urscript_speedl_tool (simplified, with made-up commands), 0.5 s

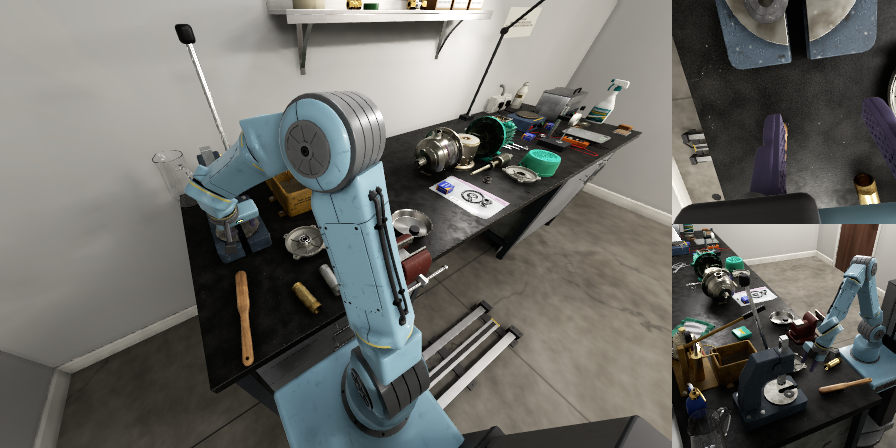R -292 447 443, -19 94 29, 82 -1 57, 52. Camera 1506, 0 69 73, 100 0 0

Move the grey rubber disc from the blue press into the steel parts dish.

speedl(in_tool([0.024, -0.062, 0.008, 0.02, 0.00, -0.03]), a=5)
rq_move(71)
